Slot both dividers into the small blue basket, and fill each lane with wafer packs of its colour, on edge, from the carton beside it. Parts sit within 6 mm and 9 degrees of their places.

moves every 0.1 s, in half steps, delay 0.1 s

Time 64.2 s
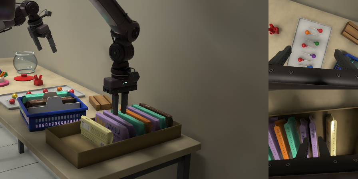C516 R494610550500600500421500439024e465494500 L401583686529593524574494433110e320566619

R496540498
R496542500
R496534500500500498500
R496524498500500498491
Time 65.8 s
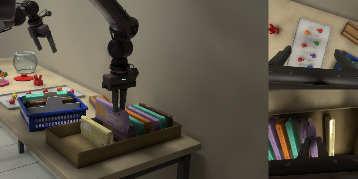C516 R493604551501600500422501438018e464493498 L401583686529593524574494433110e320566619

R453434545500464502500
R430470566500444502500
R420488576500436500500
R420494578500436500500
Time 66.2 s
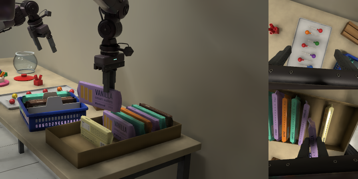C516 R481592561500600500446500416018e462492496 L401583686529593524574494433110e320566619

R418496576500436502500
R418494574500436502500
R418494574502438500500e554508582
R420494574502438500500
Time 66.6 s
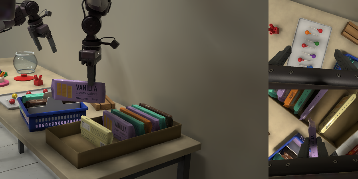C516 R464592578500600500492500400018e473494509 L401583686529593524574494433110e320566619

R424492572500438500500
R426494566500442502500
R443496550500456502500
R461496533500472500500
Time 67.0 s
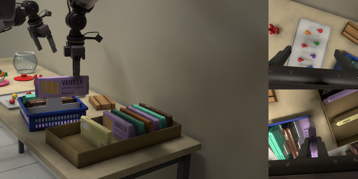C516 R448591593500600500537500407018e483497532 L401583687529593524574494433110e320566619

R480496515502486500500e505498530
R492498502e502492508
Re500494502
hold
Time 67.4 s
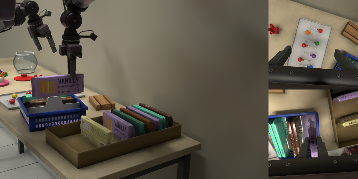C516 R445591596500600501545501411018e484497540 L401583686529593524574494433110e320566619

hold
R494520500
R488544496
R488562496498500500500
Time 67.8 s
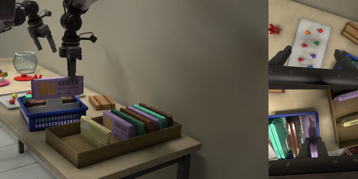C516 R444594596500600500545500411018e484497540 L401583686529593524574494433110e320566619

R494572498
R496574500
R498568498
R500558496
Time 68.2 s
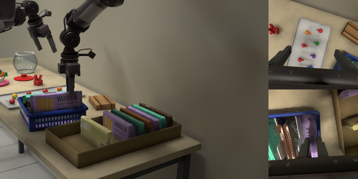C516 R443610596500600499545499411018e484505545 L401583686529593524574494433110e320566619

R498548494
R498538496
R498526498
R498512500
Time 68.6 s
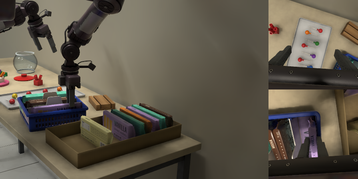C516 R444621595500600500545500411018e483510546 L401583686529593524574494433110e320566619

R498502500
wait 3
R498498500500500500510
R498498500500500500506
hold
hold
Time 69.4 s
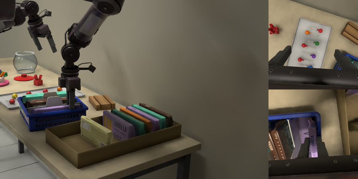C516 R444622595500600500545500411018e483511546 L401583686529593524574494433110e320566619

hold
hold
R498496500
R498478498
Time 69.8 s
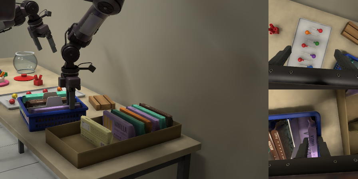C516 R444622595500600500545500411024e483511546 L401583686529593524574494433110e320566619

R502458496500504500500
R518442485500516500500e505462464
R539438469500530500500
R561458454500546500500
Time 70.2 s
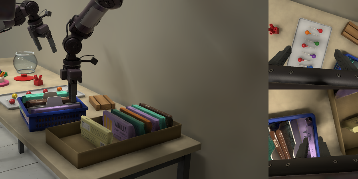C516 R447612593500600500537500407024e483506541 L401583687529593524574494433110e320566619

R578486444500558500500
R584500440500560500500
R584504440500560500500
R584502440500562500500
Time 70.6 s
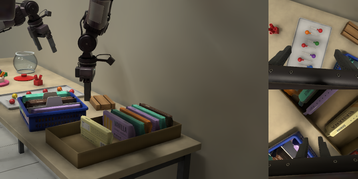C516 R464609581500600500495500400024e479500521 L401583686529593524574494433110e320566619

R584502442500562500500
R584502440500562498500
R582502440498560498500
R578500442500558500500
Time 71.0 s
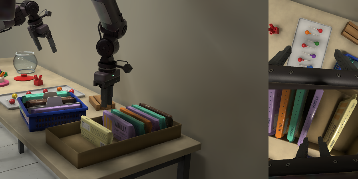C516 R483610567500600500449500414024e473496509 L401583686529593524574494433110e320566619

R572500448500554500500
R555500460500540500500
R535500475500526498500
R516498488498514498500
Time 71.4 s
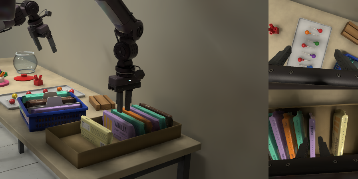C516 R498610557499600501422500437024e470495505 L401583686529593524574494433110e320566619

hold
R496498500500500500500
hold
R496500498
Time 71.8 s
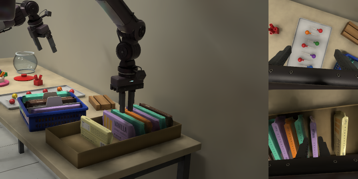C516 R499610556500600500420500441024e470495505 L401583686529593524574494433110e320566619

R496512500
R496528500500502500500
R496540500
R498542500500502498500
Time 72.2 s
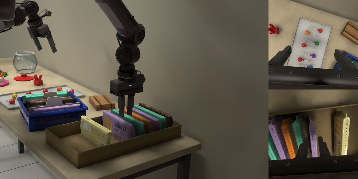C516 R499615556500600500419500441024e471496507 L401583686529593524574494433110e320566619

R498536500
R496526500500500500491
R496512500
hold
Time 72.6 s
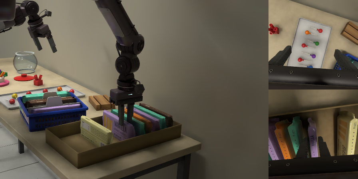C516 R499622556500600500419500441024e474498511 L401583686529593524574494433110e320566619

hold
hold
hold
R498494500
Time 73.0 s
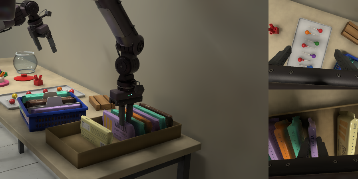C516 R499622556500600500419500442018e474498511 L401583686529593524574494433110e320566619

R498476500
R498450500
R498424500
R494404502
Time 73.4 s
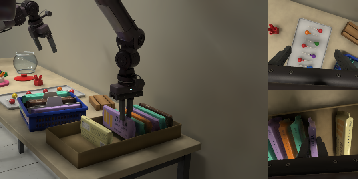C516 R499615556500600500419500441018e472497508 L401583686529593524574494433110e320566619

R484396510500492500500
R469400521500480500500
R445436544498462500500
R420472564498444498500
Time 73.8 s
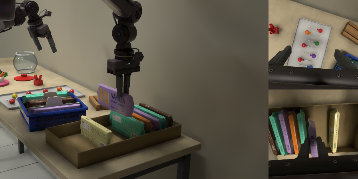C516 R495594559501600500426500433018e466492500 L401583686529593524574494433110e320566619

R410490573498434498500
R408494573498434498500
R408496571500436498500e542512557
R408494569500436498500e544508571
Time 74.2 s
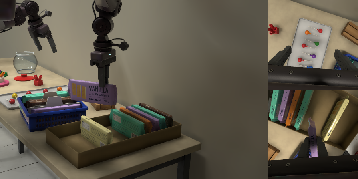C516 R475592575503600499466500406018e471494507 L401583687529593524574494433110e320566619

R408492571500436498500e545512587
R406494571500436498500e543516601
R410494569502438498500e535514609
R416494566502442498500e527512613 Le504500504
